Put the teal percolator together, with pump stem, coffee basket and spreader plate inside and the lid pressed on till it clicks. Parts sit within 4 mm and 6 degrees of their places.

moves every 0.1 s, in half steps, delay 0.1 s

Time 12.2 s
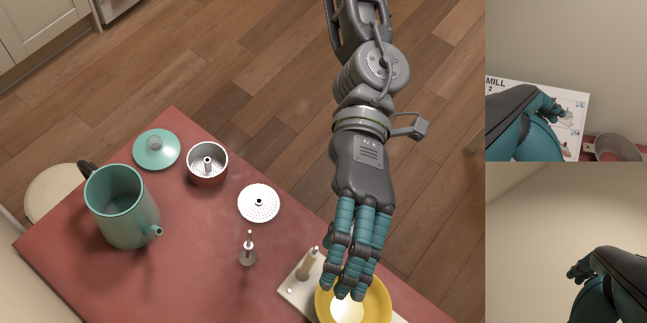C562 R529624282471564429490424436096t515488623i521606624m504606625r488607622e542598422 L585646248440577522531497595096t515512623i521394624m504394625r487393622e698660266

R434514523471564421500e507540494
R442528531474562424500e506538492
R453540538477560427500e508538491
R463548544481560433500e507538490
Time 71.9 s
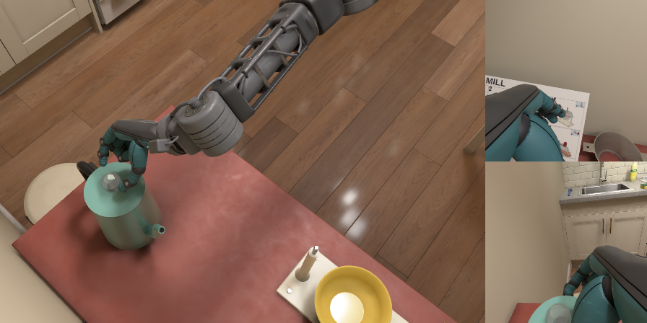C562 R451675334452577458436502577031t515515624i515578625m506544574r490540566e548631405 L585646248440576522532497595096t515512623i521394624m504394625r487393622e698660266

R529452529
R529458527
R526464524
R521472517
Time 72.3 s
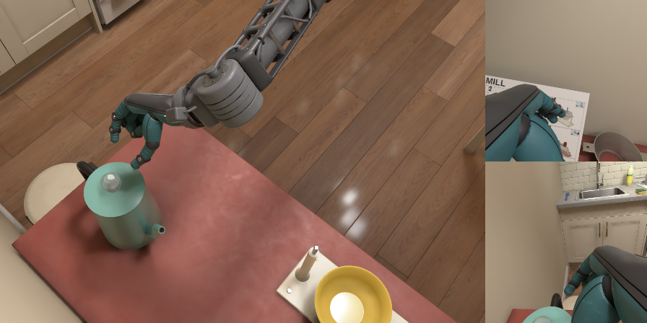C562 R458665340452577458436502577031t515515624i515578625m506544574r490540566e548623416 L585646248440576522532497595096t515512623i521394624m504394625r487393622e698660266

R513482511
R509490508e499482513
hold
hold
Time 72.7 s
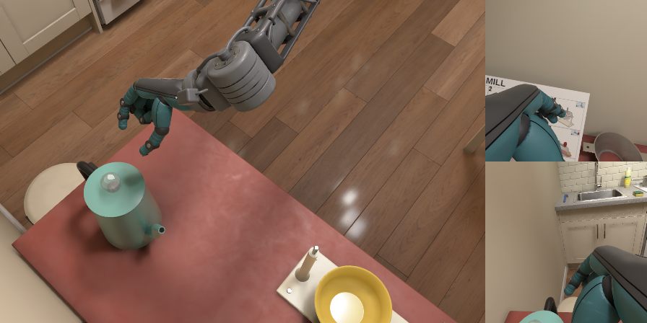C562 R461661343452577458436502577031t515515624i515578625m506544574r490540566e549618421 L585646248440576522532497595096t515512623i521394624m504394625r487393622e698660266

hold
hold
hold
hold
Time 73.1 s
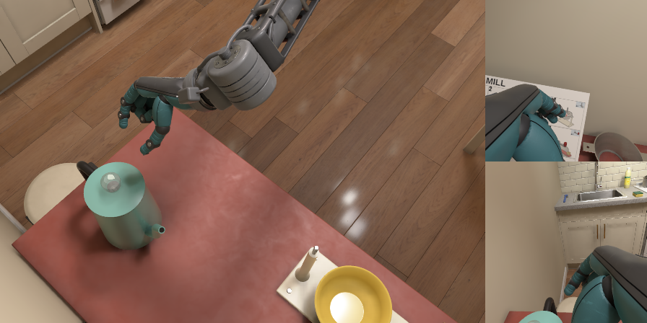C562 R461660343452577458436502577031t515515624i515578625m506544574r490540566e549618421 L585646248440577522532497595096t515512623i521394624m504394625r487393622e698660266

hold
hold
hold
hold
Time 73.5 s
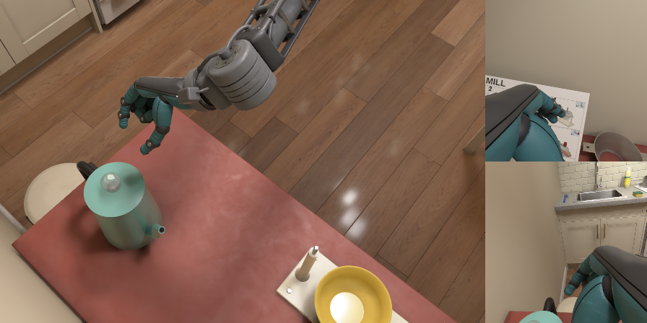C562 R461660343452577458436502577031t515515624i515578625m506544574r490540566e549618421 L585646248440577522532497595096t515512623i521394624m504394625r487393622e698660266

hold
hold
hold
hold
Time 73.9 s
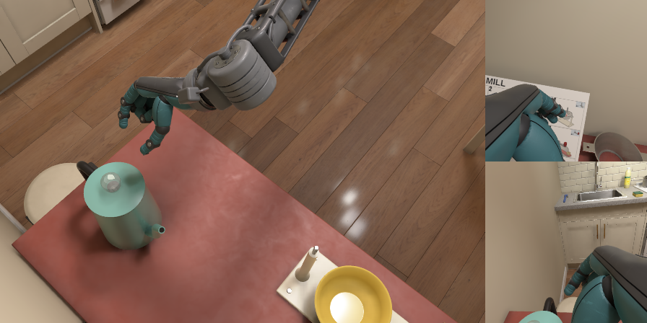C562 R461660343452577458436502577031t515515624i515578625m506544574r490540566e549618421 L585646248440577522532497595096t515512623i521394624m504394625r487393622e698660266

done
